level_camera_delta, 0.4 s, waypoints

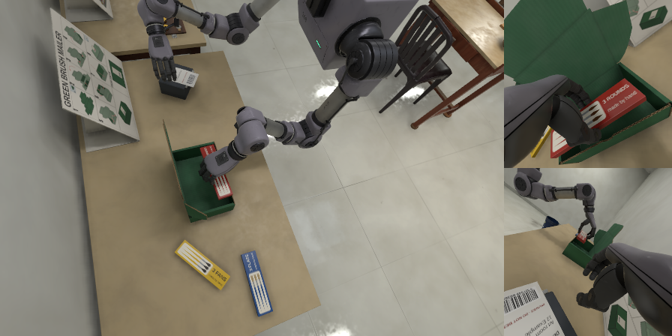R -184 787 711, 12 94 -32, 31 -34 -89, 34, tips 15 22 124, 23 71 125, 5 72 125, -13 72 121, -33 72 109. L 8 812 340, 1 100 0, 93 -1 37, 46, tips 15 -16 124, 23 -77 125, 5 -77 125, -13 -77 122, -33 -71 110. Base. Camera 1718, 15 91 40, 99 -17 0

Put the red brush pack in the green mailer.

R500500500500500500499t500500500i500500500m500499500r500500500l501499500 L483507497500505501485t501478496i499512498m500507499r500503500l500500500 B500500500
